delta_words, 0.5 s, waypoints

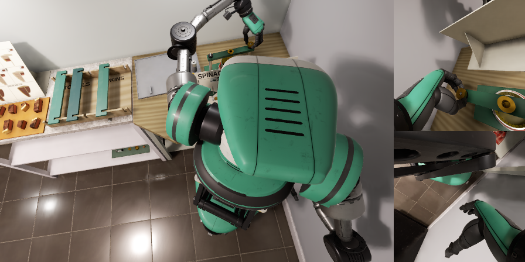R 350 994 108, 24 46 -86, -3 89 46, 96, tips 15 -12 123, 21 106 124, 4 106 125, -13 107 122, -28 104 102. L 201 745 775, 1 100 1, -78 0 63, 20, tips 17 -30 124, 24 -65 125, 6 -64 125, -10 -43 56, -22 -41 51. Base. Camera 1778, -7 91 40, 100 8 0

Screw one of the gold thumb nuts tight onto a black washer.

R near 1 L left 2 down 1 near 3 cw 10 close 16t492477491i498512496m501509497r500500500l501500501 B500500500
